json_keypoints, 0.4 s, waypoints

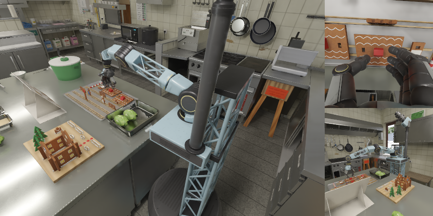R 968 -154 80, 0 0 -100, 100 -4 0, 46, tips 0 -36 176, 30 34 178, 0 34 178, -30 33 178. Base. Camera -221 694 794, 47 -68 -57, -81 -59 3
{"arm": {"points": [967.8, -153.3, 199.9, 935.0, -152.3, 79.9, 1000.8, -155.1, 79.9], "thumb": [0.0, -35.5, 175.9], "index": [30.3, 33.6, 177.9], "middle": [0.0, 33.6, 177.9], "ring": [-30.3, 33.3, 177.9]}, "base": [0.0, 0.0, 0.000]}

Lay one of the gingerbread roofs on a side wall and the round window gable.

{"arm": {"points": [967.7, -152.5, 169.8, 934.8, -151.5, 49.8, 1000.9, -154.3, 49.9], "thumb": [0.0, -35.1, 175.8], "index": [30.3, 33.2, 177.9], "middle": [0.0, 33.3, 177.9], "ring": [-30.3, 33.3, 177.6]}}
